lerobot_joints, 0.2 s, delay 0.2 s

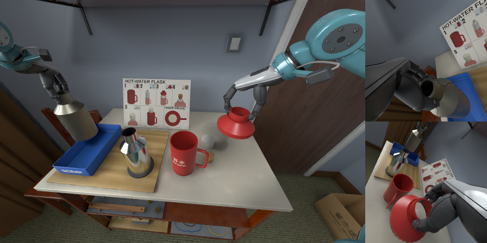R joints 148 82 -106 124 -74 76 -167, 413 -301 307, 0 0 -100, 84 54 0, 50, tips 16 14 125, 22 79 125, 4 78 126. L joints 118 26 -90 49 81 -73 26, 715 247 314, 0 0 -100, -100 -2 0, 40, tips 15 -14 125, 21 -70 125, 4 -68 125. Torso joints 243. Base. Head -20 37. Camera 176 -29 511, 75 -27 -61, -34 -94 0
{"right_j1.pos": 148.0, "right_j2.pos": 81.8, "right_j3.pos": -105.7, "right_j4.pos": 124.2, "right_j5.pos": -74.3, "right_j6.pos": 75.7, "right_j7.pos": -166.8, "right_grip.pos": 52, "right_thumb_x.pos": 15.9, "right_thumb_y.pos": 13.8, "right_thumb_z.pos": 124.5, "right_index_x.pos": 21.7, "right_index_y.pos": 79.0, "right_index_z.pos": 125.4, "right_middle_x.pos": 4.2, "right_middle_y.pos": 78.2, "right_middle_z.pos": 125.7, "left_j1.pos": 118.3, "left_j2.pos": 25.7, "left_j3.pos": -90.1, "left_j4.pos": 49.3, "left_j5.pos": 81.3, "left_j6.pos": -72.7, "left_j7.pos": 26.2, "left_grip.pos": 42, "left_thumb_x.pos": 14.6, "left_thumb_y.pos": -14.1, "left_thumb_z.pos": 124.7, "left_index_x.pos": 21.0, "left_index_y.pos": -69.6, "left_index_z.pos": 125.3, "left_middle_x.pos": 3.7, "left_middle_y.pos": -68.4, "left_middle_z.pos": 125.3, "t1.pos": 243.3, "forward.pos": 0.0, "left.pos": 0.0, "turn_left.pos": 0.0, "pan.pos": -19.8, "tilt.pos": 37.5}

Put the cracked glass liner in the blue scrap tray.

{"right_j1.pos": 148.1, "right_j2.pos": 81.8, "right_j3.pos": -105.6, "right_j4.pos": 124.2, "right_j5.pos": -74.3, "right_j6.pos": 75.8, "right_j7.pos": -166.8, "right_grip.pos": 36, "right_thumb_x.pos": 17.7, "right_thumb_y.pos": 46.7, "right_thumb_z.pos": 116.5, "right_index_x.pos": 20.6, "right_index_y.pos": 58.4, "right_index_z.pos": 121.4, "right_middle_x.pos": 4.7, "right_middle_y.pos": 65.6, "right_middle_z.pos": 122.5, "left_j1.pos": 116.7, "left_j2.pos": 28.1, "left_j3.pos": -92.1, "left_j4.pos": 53.5, "left_j5.pos": 80.7, "left_j6.pos": -70.2, "left_j7.pos": 29.3, "left_grip.pos": 26, "left_thumb_x.pos": 17.1, "left_thumb_y.pos": -47.5, "left_thumb_z.pos": 116.5, "left_index_x.pos": 20.3, "left_index_y.pos": -48.1, "left_index_z.pos": 118.4, "left_middle_x.pos": 4.4, "left_middle_y.pos": -56.9, "left_middle_z.pos": 121.3, "t1.pos": 243.3, "forward.pos": 0.0, "left.pos": 0.0, "turn_left.pos": 0.0, "pan.pos": -19.7, "tilt.pos": 37.5}
